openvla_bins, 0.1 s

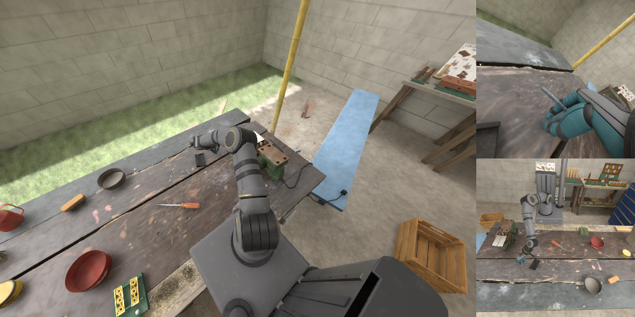R -140 -48 974, 0 58 81, 51 -70 50, 4, tips 13 30 104, 20 46 106, 6 47 105. Base. Head -38 52. Camera 1560, 0 -62 -78

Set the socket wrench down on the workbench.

128 128 128 128 128 128 25 128 127 128 128 129 128 128 129 128 128 128 128 128 128
